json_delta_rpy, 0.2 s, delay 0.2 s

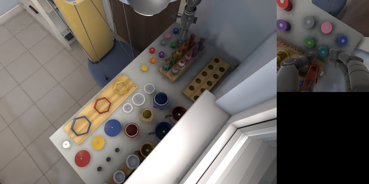R 604 192 830, 0 -1 -100, -37 93 -1, 39, tips 0 -32 177, 15 30 178, -15 30 178. Base. Camera 866 -471 1655, -26 24 -94, 76 65 -4

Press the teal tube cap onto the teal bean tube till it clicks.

{"arm": {"position": {"x": -1.2, "y": -0.5, "z": -4.2}, "grip": 0.28}}
